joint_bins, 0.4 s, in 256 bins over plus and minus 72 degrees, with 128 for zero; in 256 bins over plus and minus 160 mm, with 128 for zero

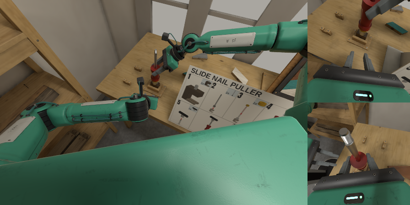R joints 93 48 -110 108 -64 32 -42, 571 -94 163, 11 71 -69, 99 -15 0, 48. L joints 52 21 -88 126 10 -90 -105, 459 -46 95, 66 -27 -71, -37 -93 1, 30. Torso joints 678. Base. Camera 121 -12 632, 49 -8 -87, -17 -99 0

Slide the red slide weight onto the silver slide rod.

128 128 128 128 128 128 128 87 128 128 128 128 128 128 128 70 128 128 128 128
